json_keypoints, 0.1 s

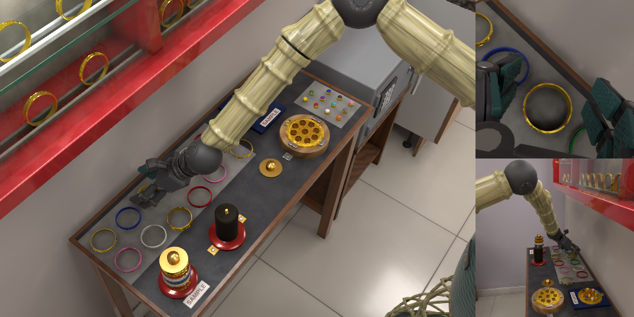R 960 -22 53, 70 15 -70, 22 -98 1, 80. Base. Camera 479 608 1193, 20 -56 -80, -94 -34 0
{"arm": {"points": [875.8, -40.3, 136.4, 949.1, 26.9, 52.6, 971.0, -70.7, 53.2]}, "base": [0.0, 0.0, 0.000]}

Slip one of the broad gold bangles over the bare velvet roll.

{"arm": {"points": [875.0, -40.8, 131.1, 948.3, 26.3, 47.3, 970.2, -71.3, 47.9]}}
